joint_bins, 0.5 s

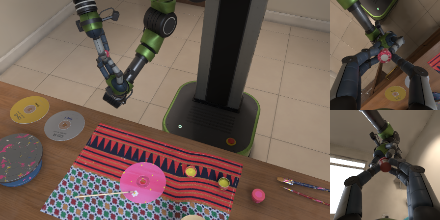R joints 22 4 53 145 -109 -105, 438 -319 92, 10 -17 98, -41 -90 -12, 15, tips 0 -17 144, 12 16 146, -12 14 146. L joints -61 62 39 -38 -110 -98, 441 -323 119, -14 11 -98, 81 58 -5, 26, tips 0 23 145, 12 -21 146, -12 -20 146. Torso joints 465. Camera 1110 140 702, -64 -24 -73, -36 93 1

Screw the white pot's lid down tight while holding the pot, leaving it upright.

128 128 128 128 128 128 1 128 128 128 128 128 128 128 128 128 130 101 184 152 165 31 20 128 127 128 128 129 128 128 129 128 128
